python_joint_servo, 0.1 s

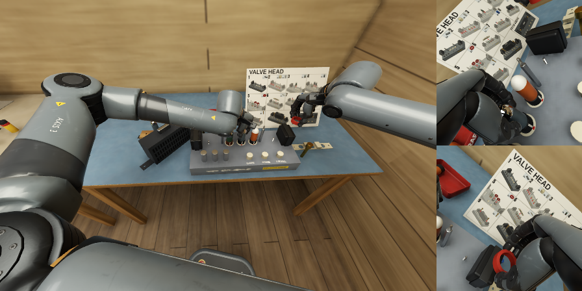R joints 75 79 -72 115 69 -56 47, 626 -205 1000, 1 -1 -100, 97 25 0, 33, tips 17 21 123, 26 71 125, 6 70 125, -14 43 56. L joints 85 51 -91 110 53 -51 68, 596 -5 914, 1 1 -100, -90 43 0, 21, tips 17 -29 123, 25 -66 124, 6 -66 124, -14 -42 56. Torso joints 604. Camera 127 15 1356, 65 12 -75, 19 -98 0
right.servo_j([1.303, 1.382, -1.253, 2.001, 1.212, -0.973, 0.812])
right.gripper.move(0.033)
right.move_thumb(0.017, 0.021, 0.123)
right.move_index(0.026, 0.071, 0.125)
right.move_middle(0.006, 0.070, 0.125)
right.move_ring(-0.014, 0.043, 0.056)
left.servo_j([1.490, 0.898, -1.594, 1.920, 0.924, -0.897, 1.179])
left.gripper.move(0.021)
left.move_thumb(0.017, -0.029, 0.123)
left.move_index(0.025, -0.066, 0.124)
left.move_middle(0.006, -0.066, 0.124)
left.move_ring(-0.014, -0.042, 0.056)
torso.move(0.604)

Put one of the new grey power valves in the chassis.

right.servo_j([1.301, 1.381, -1.254, 2.002, 1.208, -0.971, 0.814])
right.gripper.move(0.019)
right.move_thumb(0.019, 0.039, 0.119)
right.move_index(0.025, 0.062, 0.123)
right.move_middle(0.006, 0.061, 0.122)
right.move_ring(-0.013, 0.043, 0.056)
left.servo_j([1.480, 0.897, -1.597, 1.919, 0.911, -0.894, 1.183])
left.gripper.move(0.006)
left.move_thumb(0.018, -0.046, 0.118)
left.move_index(0.024, -0.059, 0.122)
left.move_middle(0.006, -0.056, 0.121)
left.move_ring(-0.013, -0.042, 0.056)
torso.move(0.605)
